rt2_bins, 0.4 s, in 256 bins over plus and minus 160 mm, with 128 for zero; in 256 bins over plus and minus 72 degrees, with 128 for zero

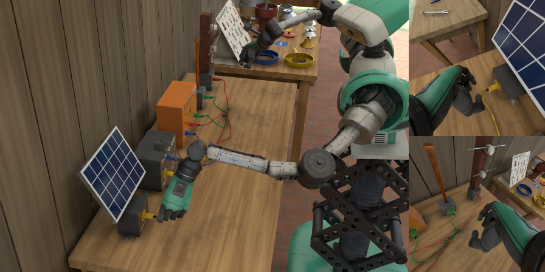R 515 -237 1025, 28 28 -92, 50 -86 -11, 15, tips 17 26 106, 17 68 108, 6 43 75, -10 40 67, -22 39 59. L 615 557 898, 39 -22 -89, 1 -97 25, 15, tips 17 -26 107, 17 -68 107, 6 -43 74, -10 -40 66, -21 -39 60. Base. Camera 262 1529 1807, 19 -82 -53, -97 -23 0

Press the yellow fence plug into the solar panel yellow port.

0 128 128 128 128 128 128 215 128 128 128 128 128 128 128 128 128 128 128 128 128 128 128 153 125 113 128 128 128 216 128 128 128 128 128 128 128 128 128 128 128 128 128 128 128 128 128 128
